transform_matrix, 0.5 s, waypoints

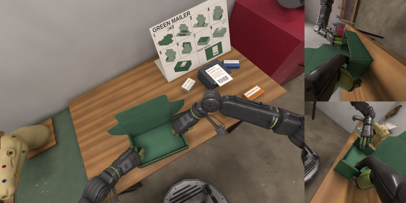R 424 -123 43, 1 11 -99, 5 99 11, 3, tips 16 37 123, 23 55 126, 9 55 125, -10 43 56, -22 42 51. L 443 108 36, 57 -9 -82, 6 100 -7, 35, tips 14 -22 124, 24 -71 125, 7 -72 125, -10 -40 64, -21 -39 59. Base. Camera 263 -31 729, 48 -6 -88, -42 -89 -17
right matrix: -0.999 0.050 0.007 0.424 0.050 0.993 0.109 -0.123 -0.001 0.109 -0.994 0.043; gripper: 0.003; thumb: 0.016 0.037 0.123; index: 0.023 0.055 0.126; middle: 0.009 0.055 0.125; ring: -0.010 0.043 0.056; little: -0.022 0.042 0.051
left matrix: -0.818 0.061 0.572 0.443 0.010 0.996 -0.091 0.108 -0.575 -0.068 -0.815 0.036; gripper: 0.035; thumb: 0.014 -0.022 0.124; index: 0.024 -0.071 0.125; middle: 0.007 -0.072 0.125; ring: -0.010 -0.040 0.064; little: -0.021 -0.039 0.059
base: 0.000 0.000 0.000

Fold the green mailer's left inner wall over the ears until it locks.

right matrix: -0.999 0.040 0.015 0.428 0.041 0.993 0.107 -0.125 -0.010 0.108 -0.994 0.042; gripper: 0.000; thumb: 0.019 0.068 0.107; index: 0.019 0.033 0.115; middle: 0.005 0.037 0.115; ring: -0.011 0.042 0.056
left matrix: -0.836 0.082 0.542 0.444 0.036 0.995 -0.095 0.105 -0.547 -0.060 -0.835 0.036; gripper: 0.034; thumb: 0.015 -0.022 0.124; ring: -0.010 -0.042 0.074; little: -0.021 -0.040 0.060
